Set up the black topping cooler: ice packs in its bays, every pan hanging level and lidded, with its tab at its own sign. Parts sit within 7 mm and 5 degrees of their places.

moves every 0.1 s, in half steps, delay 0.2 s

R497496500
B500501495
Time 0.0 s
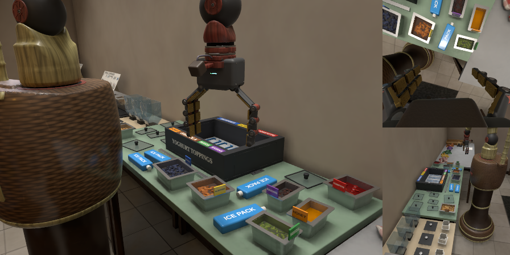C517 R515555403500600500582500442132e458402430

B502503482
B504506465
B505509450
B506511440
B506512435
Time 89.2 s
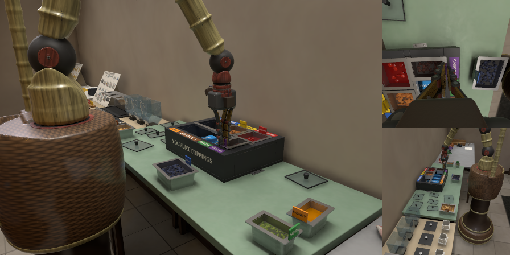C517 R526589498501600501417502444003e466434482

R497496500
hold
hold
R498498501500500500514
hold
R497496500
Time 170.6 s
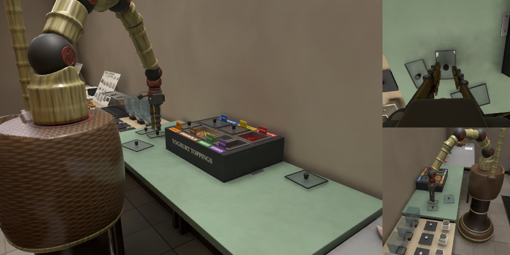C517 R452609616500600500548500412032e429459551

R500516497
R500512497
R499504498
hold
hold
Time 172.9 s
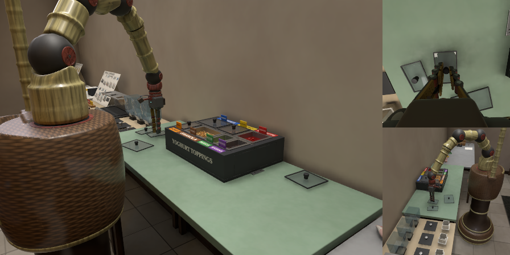C517 R452612616500600500548500412015e429461552

R541412444
R554410430498498501500
R560412422
R564420418497498500500
R564430418499498498500
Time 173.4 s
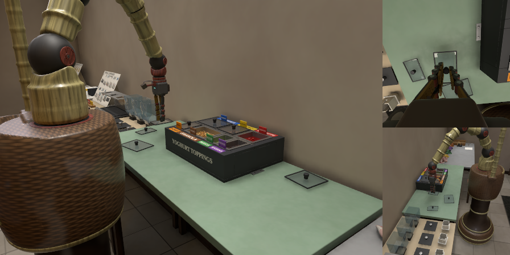C517 R461592604500600501548501413015e432444539

R564448418
R563466417497498500500
R565486416
R566496417499498498500
R564498418499498498500
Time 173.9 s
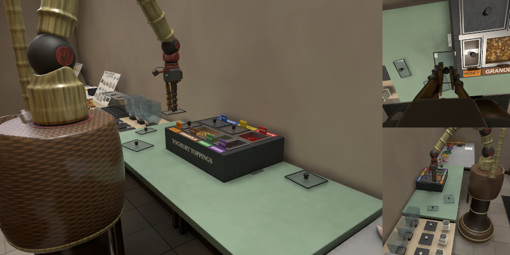C517 R478576583500600501550501413015e437431522

R564496418499498498500
R563498417
R563498417499498498500
R564496418
R566498420499498498500
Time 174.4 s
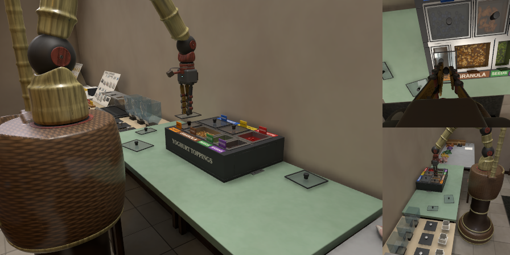C517 R494576564500600501551501414015e446429511

R564498418
R564498418499498498500
R563496420
R561496424500498500500
R552498435
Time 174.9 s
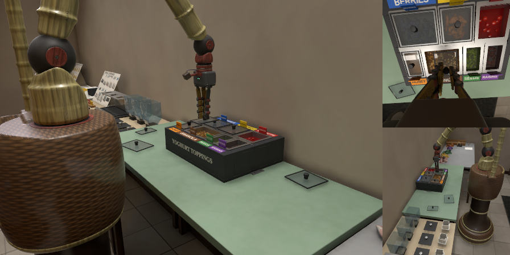C517 R514576540500600500553501415015e454429501

R543504445499498498500
R529516460
R518528474
R505536488
R502536496
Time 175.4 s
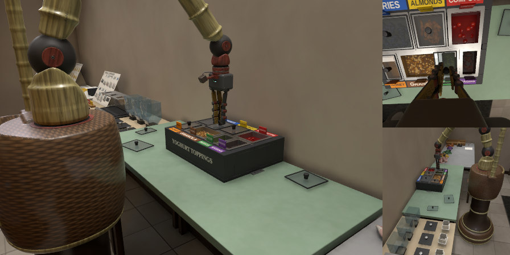C517 R527577525500600501554501416015e462431493

R500526500
R497514500
R499502498
hold
hold
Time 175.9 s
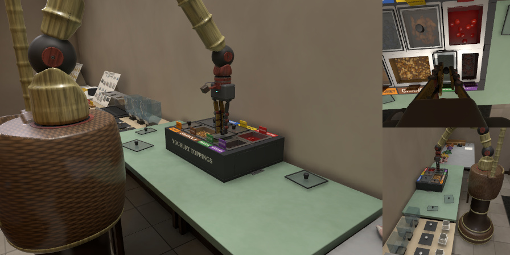C517 R528586523500600500554500416015e466436495

hold
R492498497
R488498495
R488498495
R495500497
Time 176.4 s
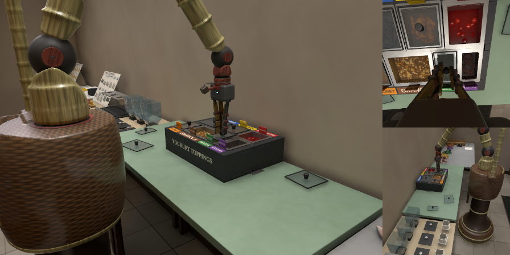C517 R528587522500600500554500416015e466436494

R499506498
R500510500
R499508498
R499504498
R499500498
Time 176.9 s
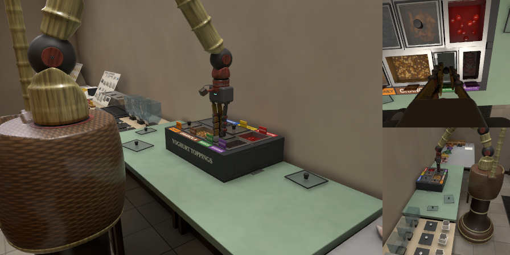C517 R527589522500600500554500416015e466437495

hold
R497498500
hold
R499498498500502500517
hold
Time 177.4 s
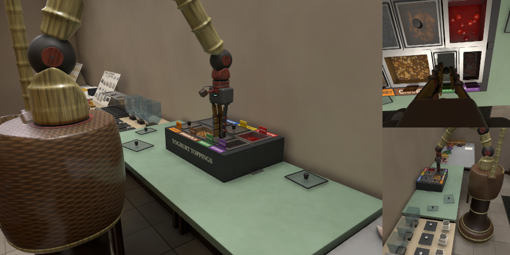C517 R527589522500600500554500416015e467438495

hold
hold
hold
hold
hold
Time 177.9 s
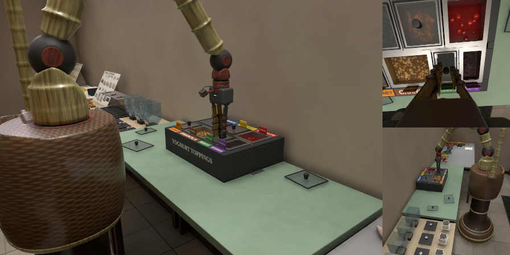C517 R527589522500600500553500415022e467438495

hold
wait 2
R497484500
R496470501
R488454505500498500500
R475448511
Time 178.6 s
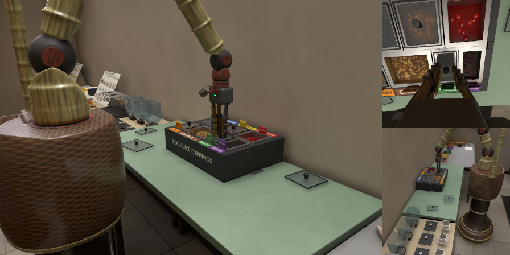C517 R527589522500600500553500415032e466437495

R453462525500496500500
R432480537500494500500
R414494547500494500500
R405496555500494500500
R401498556501492502500
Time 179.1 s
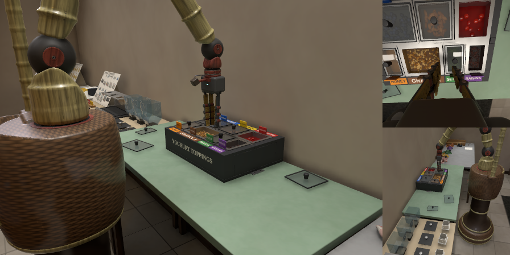C517 R517579527501600500556500417032e457429495

R401498556501492502500
R401498556501492502500
R401496556501492502500
R399498555501494502500
R401500553501494502500
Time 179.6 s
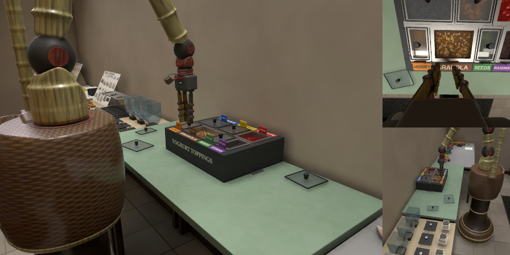C517 R491579543501600500561499421032e443425502

R402510555500492503500
R401522556500492503500
R402538558503492503500
R401550556503492503500
R401556553501494502500
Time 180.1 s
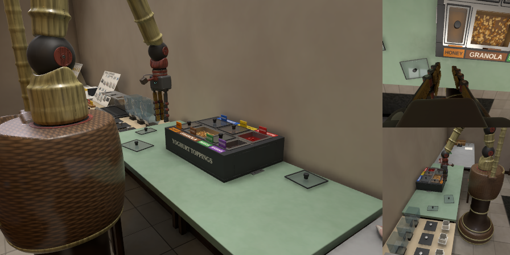C517 R464582558501600499567498425032e431425511

R404556554501494502500
R415554549503494503500
R428554538503494503500
R450552527
R467546517503498500500
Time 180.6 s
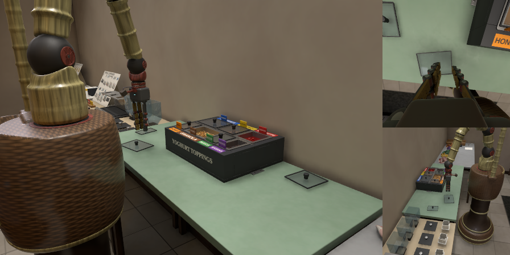C517 R441595572501600499571498429032e421435528

R485534507503498500500
R496520501
R499506498
R499498498501500502500
hold
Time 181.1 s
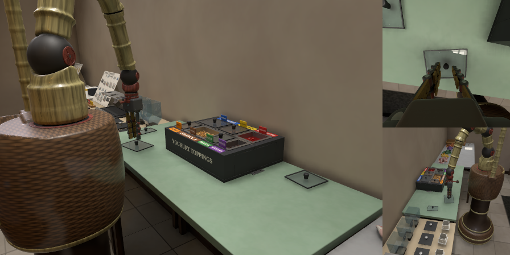C517 R430608578501600499573499432032e418443536

R500498497
hold
hold
hold
hold
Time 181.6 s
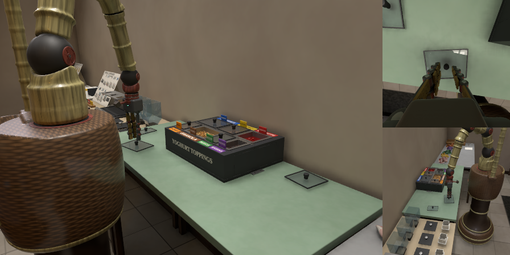C517 R430608578500600500573500432032e419443536

hold
R503504497
R504512499
R503520497
R500522497
R499518498
R499512498
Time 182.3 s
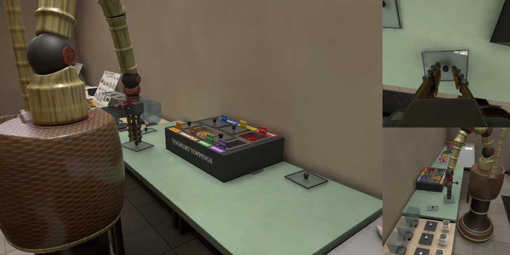C517 R431612578500600500573500432032e419446538

hold
hold
hold
hold
R500498497500500500468
hold
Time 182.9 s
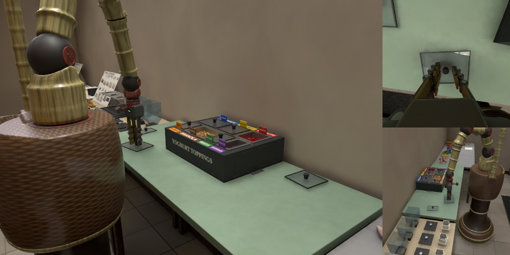C517 R431615578500600500573500432032e420448540

R499496498
hold
hold
hold
hold
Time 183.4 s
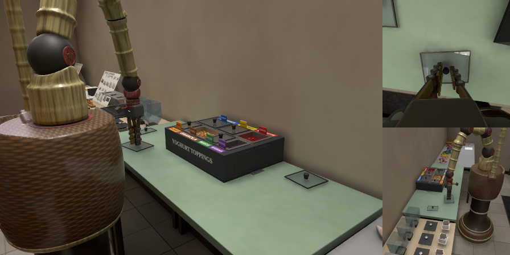C517 R431615578500600500573500432017e420448540

hold
hold
hold
hold
hold
